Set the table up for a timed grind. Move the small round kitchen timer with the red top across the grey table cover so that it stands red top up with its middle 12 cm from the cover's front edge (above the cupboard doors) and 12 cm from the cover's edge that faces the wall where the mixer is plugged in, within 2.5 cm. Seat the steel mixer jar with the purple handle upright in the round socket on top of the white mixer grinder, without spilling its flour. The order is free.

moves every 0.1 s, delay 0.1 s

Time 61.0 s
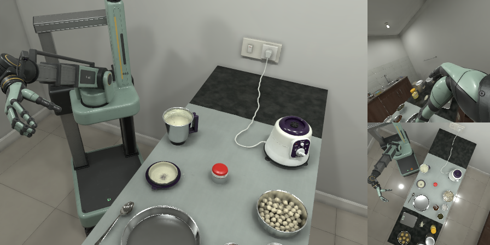C539 R410629411584546473482477404096t515488623i521606624m504606625r487607622e374628471

hold
Rt500499499i500502499
Rt500492497i500509496m500505498r500503499
Rt498485492i500516491m500514492r500510495
Rt499480487i500521486m500516488r500514491
Rt499484487i500518485m500515488r500519485
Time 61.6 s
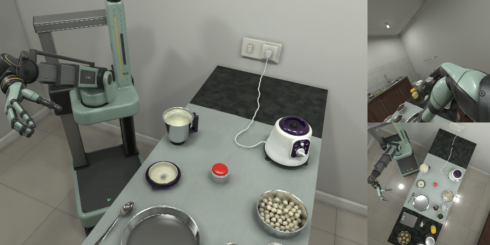C539 R410629411584546473482477404096t515480620i521612622m504612623r487610620e374628471

Rt500490491i500507492m500512490
Rt501496495i500505494r500509493
Rr500504497
Ri500502498
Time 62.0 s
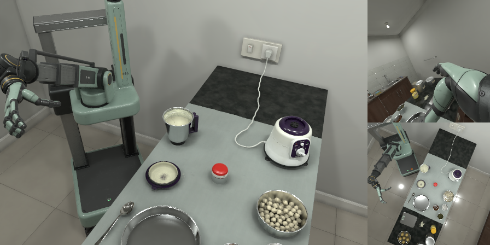C539 R410629411584546473482477404096t514464607i521628609m504629609r487629606e374628471

R504504503501498500500
R511510509502495499500
R520519518503490498500
R528527525504486497500
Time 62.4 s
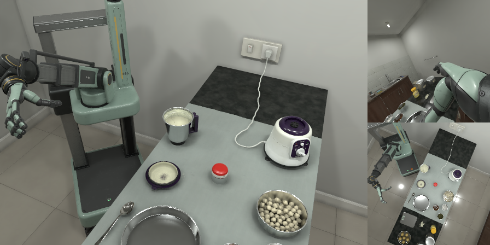C539 R412630412585546475484478404096t515464606i521630607m504630608r487631604e374629472

R534532531505483496500
R537535533506482496500
R538536534506481496500
R538536534506481496500
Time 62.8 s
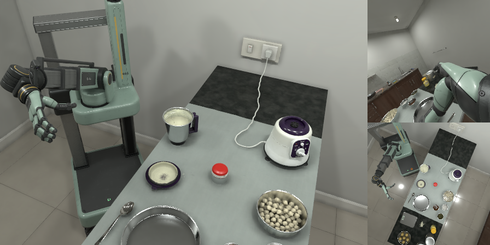C539 R421639421589544491498483402096t515464606i521630607m504630608r487631604e378638474

R538536535506481496500
R538536535506481496500
R539536535506481496500
R539537534506481496500
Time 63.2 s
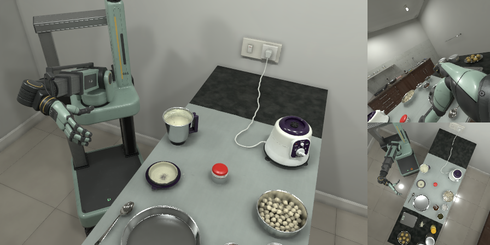C539 R436653436591538517522490403096t515464606i521630607m504630608r487631604e384650476

R539537534506481496500
R539537534506481496500
R539537534506481497500
R540537534506481497500
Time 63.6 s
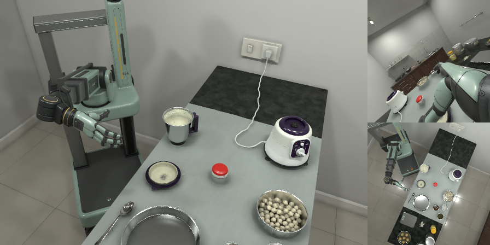C539 R450666449586532540543494410096t515464606i521630607m504630608r487631604e393663476

R540537534506481497500
R540537535506481496500
R540537535506481496500
R540537535506481496500
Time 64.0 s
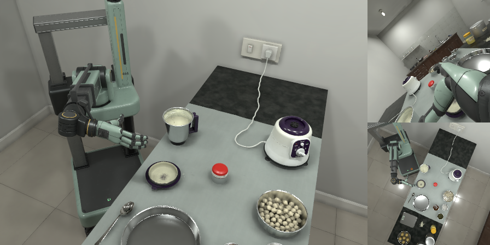C539 R462677460577525558560498420096t515464606i521630607m504630608r487631604e404675476

R540537534506482497500
R540537534506482497500
R537534531506483497500
R531529527505486497500
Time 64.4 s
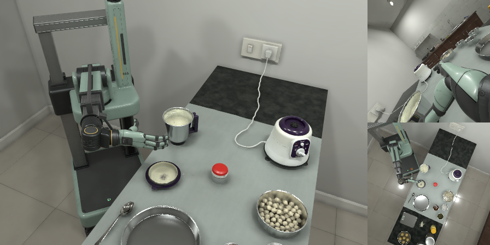C539 R476689473563517576577500436096t515464606i521630607m504630608r487631604e418689476

R522520518503490498500
R512511510
hold
hold
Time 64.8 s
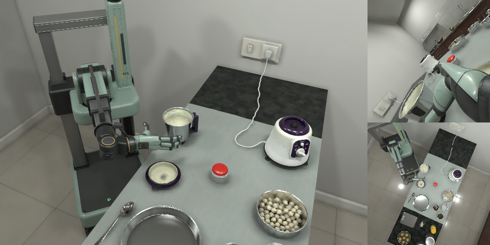C539 R486699483550510586586500450096t515464606i521630607m504630608r487631604e428697476

hold
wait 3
R499499498
hold
hold
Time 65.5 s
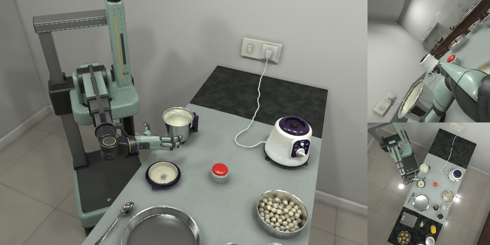C539 R486699483550511586586500450096t515464606i521630607m504630608r487631604e428698476

hold
R501500501
R504502507502500499500
R509505515503500499500
R513508522504500498500
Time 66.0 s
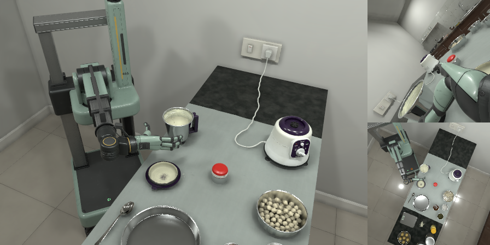C539 R487699483550510586586500450096t515464606i521630607m504630608r487631604e429698477

R516509526504500497500
R517508528504500497500
R517507528504500498500
R516504528
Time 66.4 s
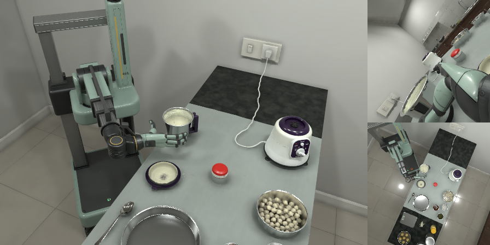C539 R492702492550504586587500450096t515464606i521630607m504630608r487631604e433703484

R514502526
R510501521
R507500514
R504500508
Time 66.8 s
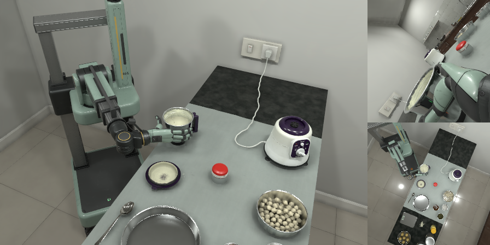C539 R497703501550502587587500450096t515464606i521630607m504630608r487631604e436704493

hold
hold
R500499500
hold
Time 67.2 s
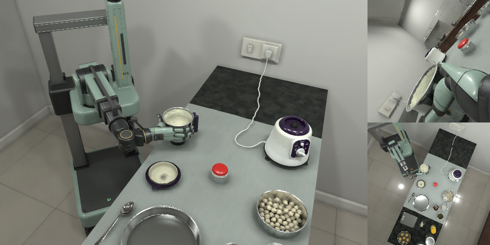C539 R498703503550502587587500450096t515464606i521630607m504630608r487631604e437704495

hold
Rt500503503i500497503m500497503r500496503
Rt500505505i500495505m500495505r500495505
Rm500495504r500495504
Rt500503503i500495504m500495504r500495504
Rt500502502i500499500m500495504r500494504
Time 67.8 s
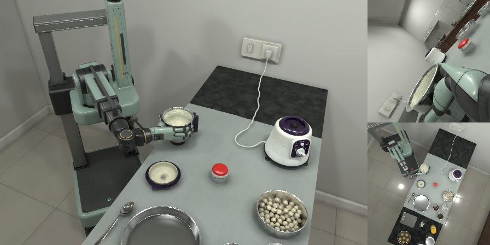C539 R498703503550502587587500450096t515468610i521626611m504626612r487626609e437704495

Rt500503502m500495504r500495504
Rt500503502m500495504r500495504
Rt500503502i500501500m500495504r500496503
Rt500503502i500501500m500495504r500495503
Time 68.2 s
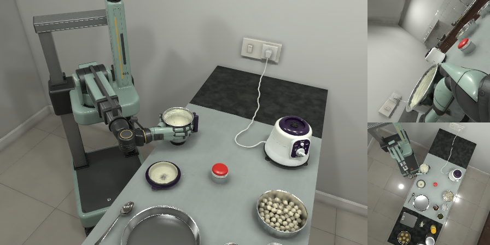C539 R498703503550502587587500450096t515471613i521624611m504620617r487620613e437704495

Rt500503502m500494504r500495503
Rt500503502i500501499m500494503r500495503
Rt500503502m500499499r500496503
Rt500503502m500500499r500496503
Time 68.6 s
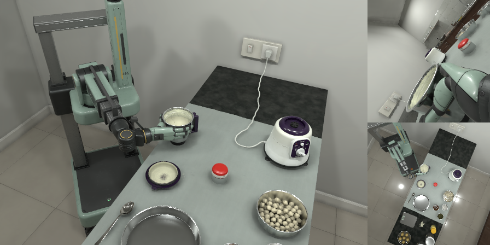C539 R498703503550502586586500450096t515475616i521626611m504615621r488614617e437704495

Rt500503502r500501499
Rt500503502r500501499
Rt500503502
Rt500503501
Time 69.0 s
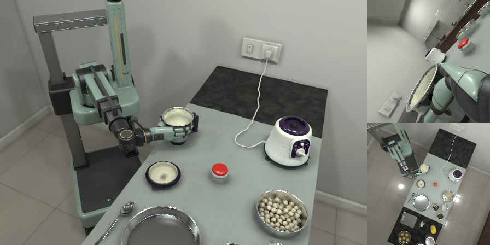C539 R498703503550502587587500450096t515479618i521626610m504616620r487614617e437704495

Rt500502501
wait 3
Rt500499499m500499500r500501499
Rt500506501i500495503m500495501
Rt501522505i500488506m500491502r500499500
Rt502538505i499480508m500486502r500494502
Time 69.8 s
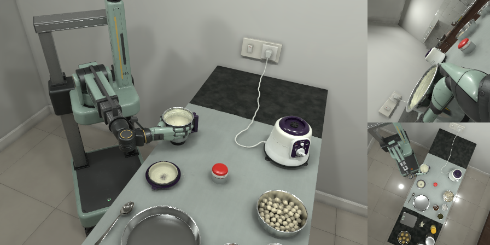C539 R498703503550502587587500450096t515482619i521625611m504616620r487615617e437704495

Rt502538503i499481507m500484503
Rm500482503r500495502
Ri500483506
Rt501530501m501482503r501495502
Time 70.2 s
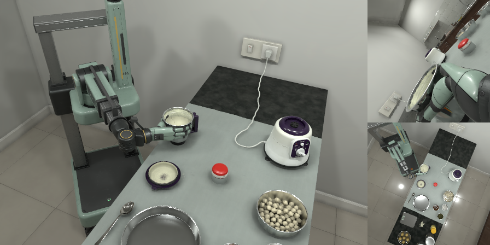C539 R498703503550502586587500450096t515495623i521618614m504614621r487613618e437704495

Rt501534500i500482506m501484503
hold
hold
hold
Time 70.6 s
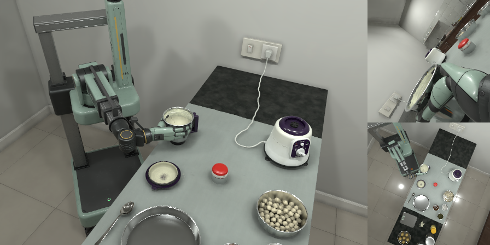C539 R498703503550502586586499450096t516495623i521617615m504614621r488612618e437705495

Rt501535500i499482507m500483503r500495502
hold
R499498500
Rt501537500i500480507m501482503
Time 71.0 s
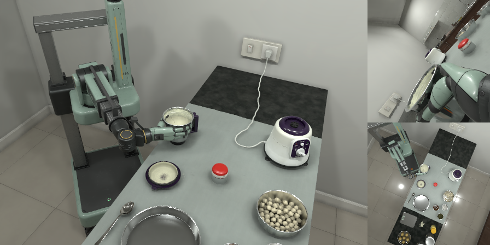C539 R498703503550502586586500450096t515495623i521617615m504614621r487612618e437704495

hold
hold
Rt502539499i500479507m501481503r500494502
hold
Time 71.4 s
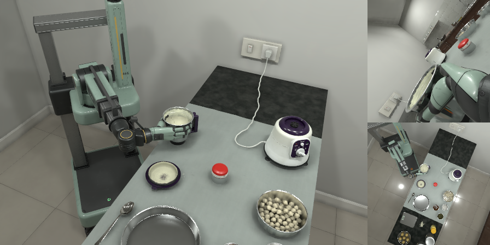C539 R498703503550502586586500450096t514495623i521617615m504613622r487612618e437704495

Rt502548500i499471510m501474504
hold
R499498499
R499494500501500500500i499470509m501474502
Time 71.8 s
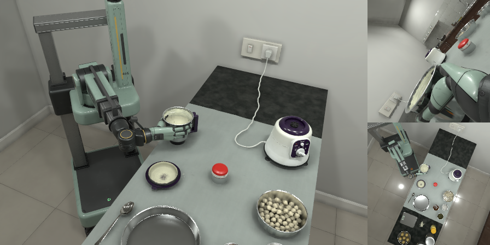C539 R498703503550502586586500450096t514493623i521616617m504612623r487611619e437704495

R499489500
R499482500502500499500
R499478499503500498500
R499477499503500498500
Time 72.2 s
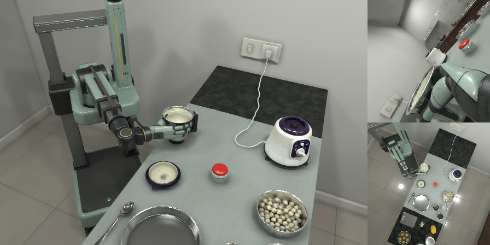C539 R498701503550501586586500450096t512491623i520615618m502611624r486610619e437702495

R499479499503500498500
R500485500
R500491500
hold
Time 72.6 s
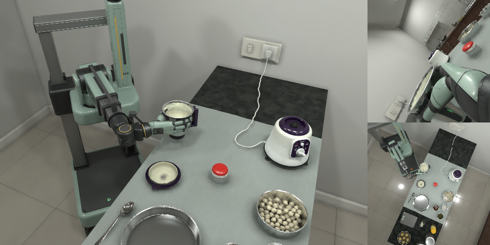C539 R498694503550497586586500450096t512491623i520615618m502611624r486610619e437699495

hold
hold
hold
hold
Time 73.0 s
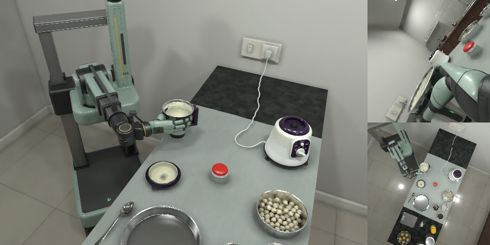C539 R498693503550497586586500450096t512491623i520615618m502611624r486610619e437698496

hold
R506495498
R514491497
R525486495500501499500
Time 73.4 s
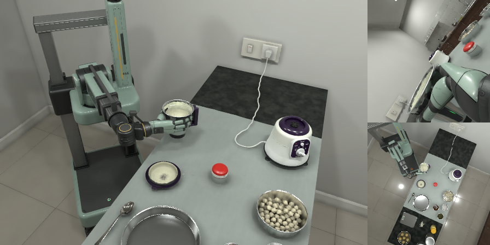C539 R499693503550497586586500450096t512491623i520615618m502611624r486610619e437698495

R533483494500502499500
R541479492
R546476491500503499500
R550474491500503500500
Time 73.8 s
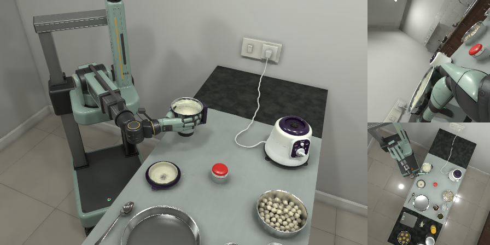C539 R509688501551497586586500449096t512491623i520615618m502611624r486610619e446694493

R551473491500503500500
R552474491500503500500
R551473491500503499500
R551474491500503499500
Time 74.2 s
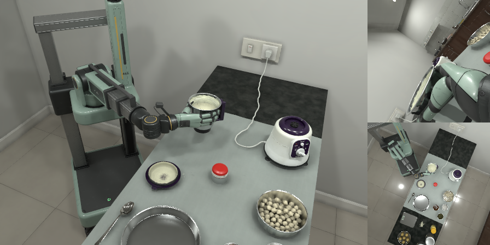C539 R527680498554497584584500446096t512491623i520615618m502611624r486610619e461687490

R551473491500503499500
R551474490500503499500
R551474490500503499500
R551474490500503499500
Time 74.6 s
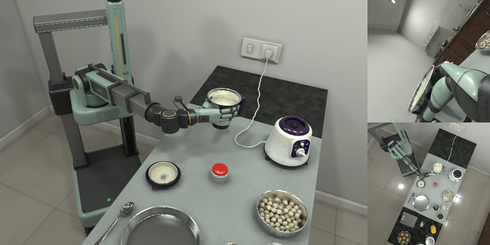C539 R546671495556497583583500444096t512491623i520615618m502611624r486610619e477680487

R552474491500503500500
R552475491501503500500
R552476491501503500500
R552478490500504499500
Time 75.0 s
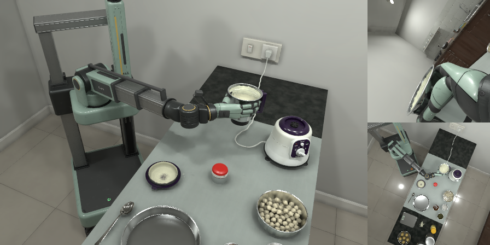C539 R562664492558497581581500442096t512491623i520615618m502611624r486610619e494673483

R553481490
R554484490500503499500
R555486490500503500500
R555488490500504500500
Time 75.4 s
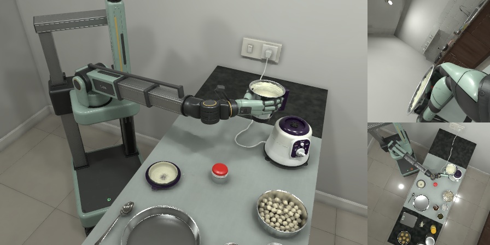C539 R581658488561497579579500439096t512491623i520615618m502611624r486610619e511667480

R554491490
R550494491500503499500
R545497492500503499500
R536498494
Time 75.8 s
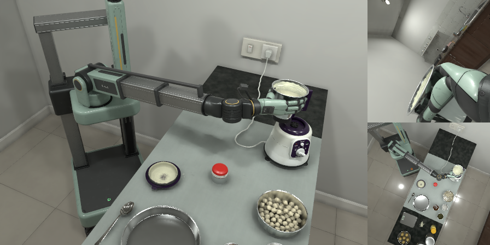C539 R603655484564497577577500436096t512491623i520615618m502611624r486610619e529665477

R525499495
R514498497
R506498499500501500500
hold
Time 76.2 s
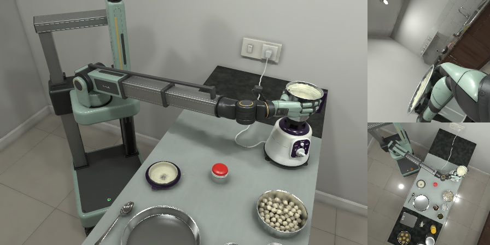C539 R614655482565497576576500435096t512491623i520615618m502611624r486610619e539665476

R499497500
hold
hold
hold
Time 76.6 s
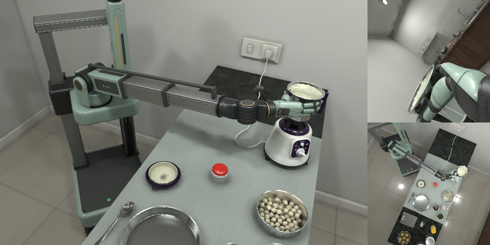C539 R614655482566497575575500434096t512491623i520615618m502611624r486610619e540665476

hold
R498496500
hold
hold
hold
